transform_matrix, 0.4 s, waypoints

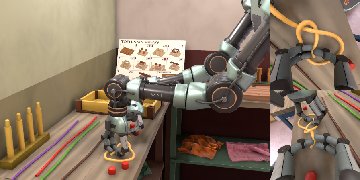R 548 62 827, 6 84 -53, 98 -16 -14, 0, tips 0 -11 129, 12 6 132, -12 6 131. L 549 164 799, 6 -4 -100, -78 62 -7, 1, tips 0 4 128, 12 -13 130, -12 -16 128. Base. Camera 268 1098 1278, 22 -94 -26, -97 -23 0
right matrix: 0.203 0.977 0.061 0.548 0.513 -0.160 0.843 0.062 0.834 -0.140 -0.534 0.827; gripper: 0.000; thumb: 0.000 -0.011 0.129; index: 0.012 0.006 0.132; middle: -0.012 0.006 0.131
left matrix: -0.626 -0.778 0.056 0.549 -0.780 0.624 -0.041 0.164 -0.003 -0.069 -0.998 0.799; gripper: 0.001; thumb: 0.000 0.004 0.128; index: 0.012 -0.013 0.130; middle: -0.012 -0.016 0.128
base: 0.000 0.000 0.000

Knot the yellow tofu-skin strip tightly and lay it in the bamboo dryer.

right matrix: 0.211 0.976 0.056 0.548 0.515 -0.160 0.842 0.061 0.831 -0.149 -0.536 0.827; thumb: 0.000 -0.004 0.125; index: 0.012 -0.002 0.127; middle: -0.012 -0.001 0.127
left matrix: -0.570 -0.821 0.044 0.547 -0.822 0.569 -0.023 0.166 -0.006 -0.049 -0.999 0.801; gripper: 0.000; thumb: 0.000 0.000 0.125; index: 0.012 -0.006 0.127; middle: -0.012 -0.013 0.128
